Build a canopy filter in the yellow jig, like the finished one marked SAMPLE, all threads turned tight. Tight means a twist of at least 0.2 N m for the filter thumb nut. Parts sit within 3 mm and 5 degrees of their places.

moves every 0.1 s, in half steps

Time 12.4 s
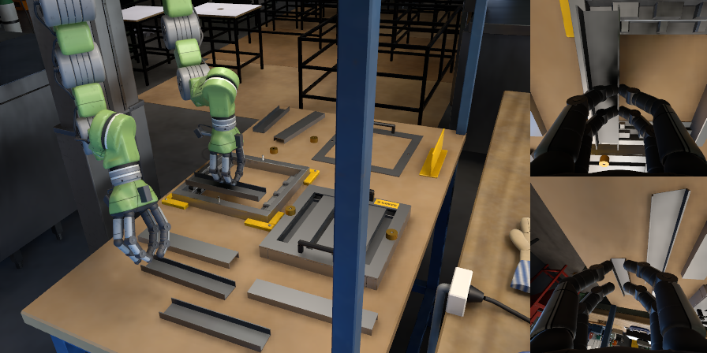C530 R438650443521588458558523578014t518485646i518515647m482514646r482486646e392623533 L472659529499600498547502588000t518505645i518494646m482494645r482506645e446615600

L500512503
L500506503
hold
L497500503500500500500
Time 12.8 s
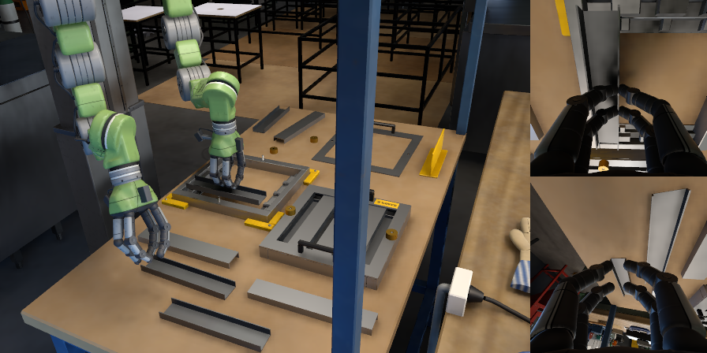C530 R438650443521588458558523578014t518485646i518515647m482514646r482486646e392623533 L472661529499600498547502588000t518505645i518494646m482494645r482506645e446616601

hold
hold
L503502503497500500500
L503506503496500498500
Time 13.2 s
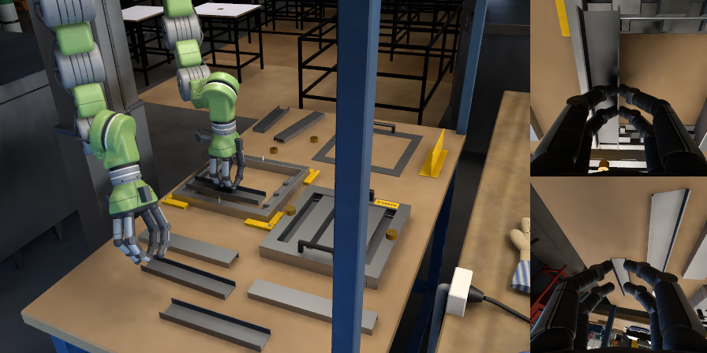C530 R438650443521588458558523578014t518485646i518515647m482514646r482486646e392623533 L472662529499600498547502588000t518505645i518494646m482494645r482506645e445616601

L501514504495500497500
L498520504495500497500
L498524504497500497500
L497520503497500497500
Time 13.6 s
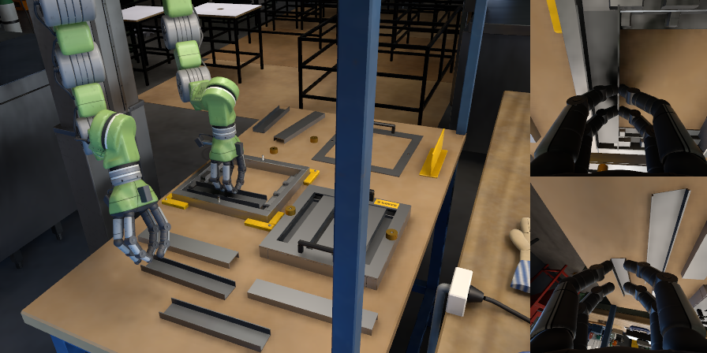C530 R438650443521588458558523578014t518485646i518515647m482514646r482486646e392623533 L472666530501600495547504588000t518505645i518494646m482494645r482506645e444618603

L495514504
L495508504
L495506504501500502500
L498506504
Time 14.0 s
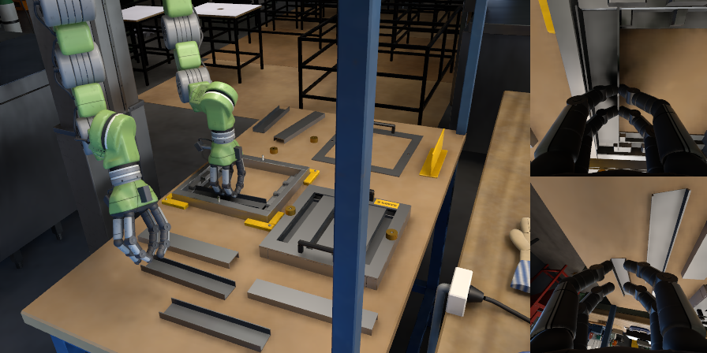C530 R438650443521588458558523578014t518485646i518515647m482514646r482486646e392623533 L472669530502600495547504588000t518505645i518494646m482494645r482506645e444619604

L500508503501500504500
L501510502502500506500t500482489i500528482m500527483r500474484
Lt500494497i500511495m500510495r500490496
Lt500501500i500499500m500499500r500501500
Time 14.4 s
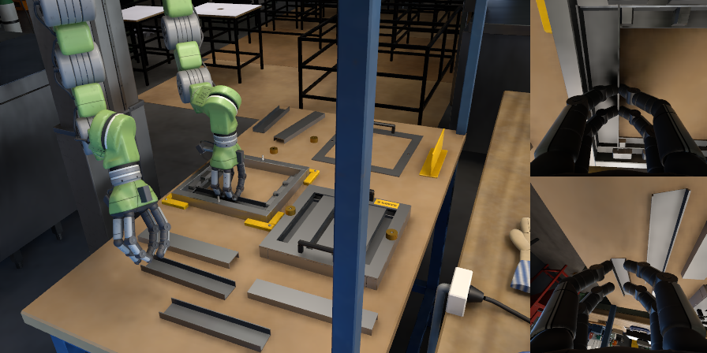C530 R438650443521588458558523578014t518485646i518515647m482514646r482486646e392623533 L472671530498600497547504588000t518505645i518493646m482494646r482506645e445619603

L500498503500500500500t500501500i500499500m500499500r500501500
Lt500501500i500499500m500499500r500501500
Lt500502500i500499500m500499500r500502500
Lt500505500i500496500m500495500r500505500
Lt500506500i500494500m500494500r500506500
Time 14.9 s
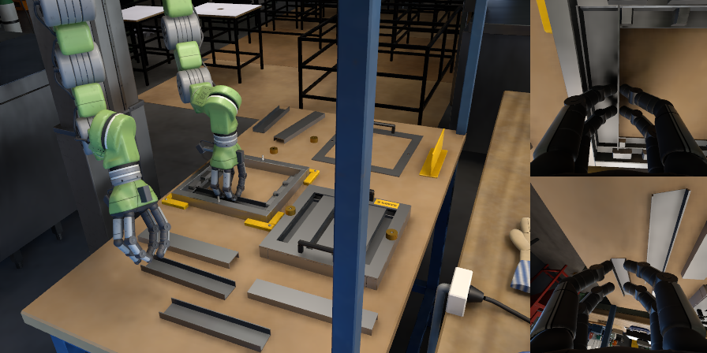C530 R438650443521588458558523578014t518485646i518515647m482514646r482486646e392623533 L472670530498600497547503588002t518508646i518491646m482491646r482509646e445618603

Li500495500m500495500
hold
Li500499500
hold
hold
